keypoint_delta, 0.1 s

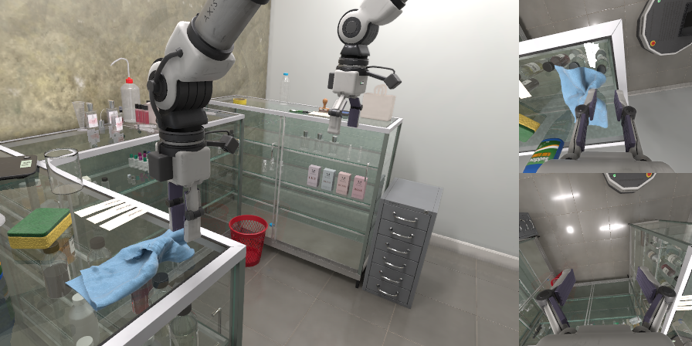R 206 168 747, 0 100 0, -61 0 -80, 96. L -106 270 455, 0 100 -1, 71 0 -71, 30. Camera 1346, 2 36 93, 100 -5 0

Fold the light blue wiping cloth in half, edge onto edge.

R500500499499500501499500501 L505501508501499502501499502
